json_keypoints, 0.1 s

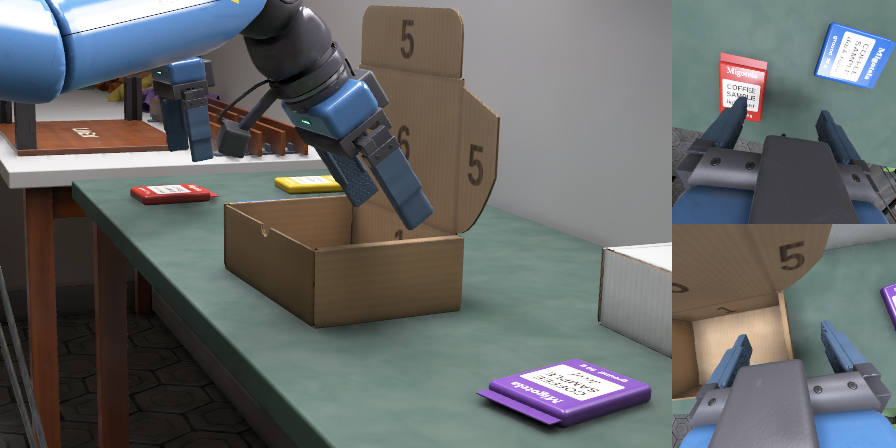R 443 -106 115, 57 4 -82, 5 -100 -1, 94. L 418 469 87, 15 1 -99, 5 -100 0, 94. Base. Camera 9 -995 300, 39 90 -21, 92 -39 2
{"right": {"points": [374.6, -110.6, 213.7, 440.1, -49.0, 116.0, 445.6, -162.8, 114.3]}, "left": {"points": [399.8, 468.0, 205.8, 420.3, 411.8, 87.2, 415.1, 525.6, 87.1]}, "base": [0.0, 0.0, 0.000]}

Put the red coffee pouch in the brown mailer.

{"right": {"points": [374.5, -110.6, 213.5, 440.1, -49.0, 115.7, 445.6, -162.9, 114.1]}, "left": {"points": [406.5, 512.1, 202.9, 419.2, 455.7, 83.3, 414.0, 569.5, 83.4]}, "base": [0.0, -0.1, -0.001]}
